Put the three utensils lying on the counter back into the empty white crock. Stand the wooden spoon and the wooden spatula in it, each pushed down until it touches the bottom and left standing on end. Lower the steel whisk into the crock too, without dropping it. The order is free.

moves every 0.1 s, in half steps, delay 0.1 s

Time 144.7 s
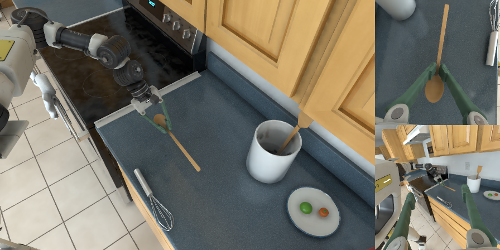C552 R462616233505511599600502495124e399645122 L486700403548584476421530447007e379620443

L586436505518502484500
L584434507518500484500
L582432508518500484500
L580428506520502486500
L578428506520502486500
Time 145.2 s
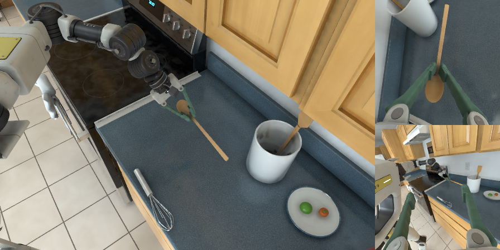C552 R462616233505511599600501495124e399645122 L508682405559580489426549454007e395615442

L578426506522500487500
L578428508524500487500
L580430508526500489500
L580436508527500491500
L580444506529498494500e583462468
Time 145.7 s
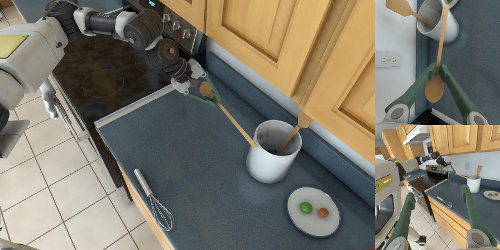C552 R462616233505511599600501495124e399645122 L527665407566575503431563466007e409610439

L566460504527498495500
L546474502520500499500
L524492501512500500500
hold
L500500500
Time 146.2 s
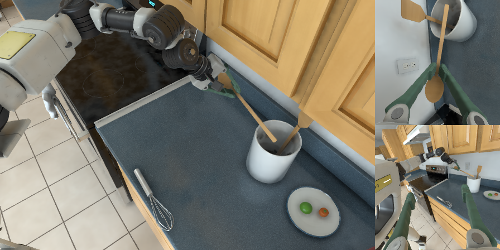C552 R462616233505511599600502495124e399645122 L540657408568571517432570478007e425604432

hold
L500500500
L504502499502500500500
L513502496508502503500
L523504491516502504500
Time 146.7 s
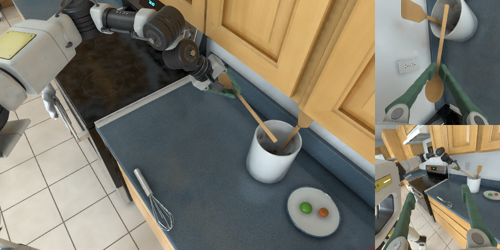C552 R462616233505511599600501495124e399645122 L541658407568571518431570480007e427603431

L536508484523504507500
L543512477529506510500
L545512476533508512500
L545512476533508512500e575476431
L543512475532508514500
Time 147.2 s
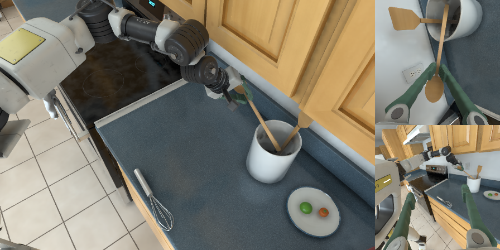C552 R462616233505511599600502495124e399645122 L552661402562571533424565502007e444598418

L539510475532510514500
L537510475530510514500
L536514474530510516500
L533516476530510518500e553482418
L531516478530510518500e547482417
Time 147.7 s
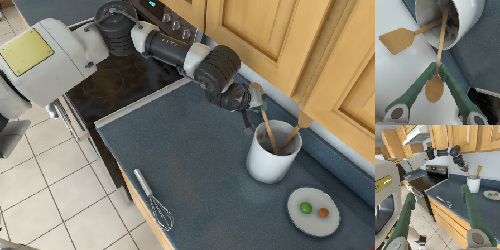C552 R462616233505511599600501495124e400645122 L562664396555569547417549526007e461594397

L526516483528510516500e542496421
L520526488528510518500
L517526494530510520500
L515526496528510520500
L511526495524508515500
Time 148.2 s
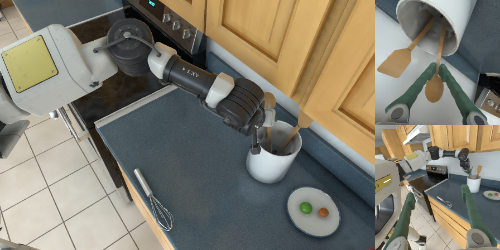C552 R462616233505511599600502495124e399645122 L568670393549563560414525544007e470597378

L506526499519506512500
L502522500511504507500
L500518500506502503500
L500512500502500500500
hold
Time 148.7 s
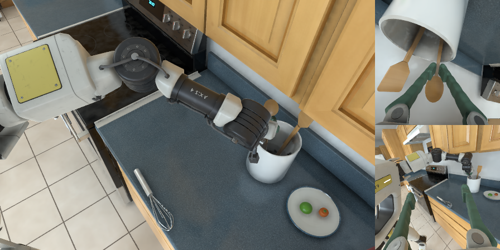C552 R462616233505511599600501495124e399645122 L569675392547560565414515548007e473600372

hold
L502508498
hold
hold
L500510500498500502523
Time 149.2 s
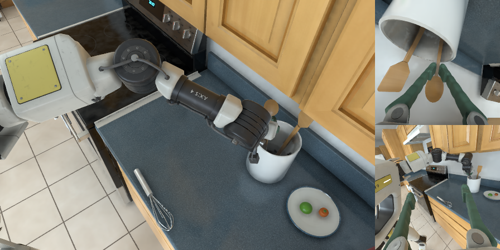C552 R462616233505511599600501495124e399645122 L569675392547559565414515548007e473601371

hold
hold
hold
hold
hold
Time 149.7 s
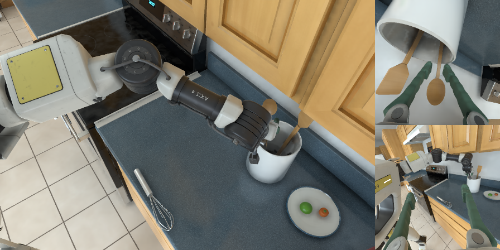C552 R462616233505511599600502495124e399645122 L569676393546560565414515548030e473601371

L497496496
L493494489
L481490473496502499500
L463484455490502499500e490464517
L449482443482498498500e486446512
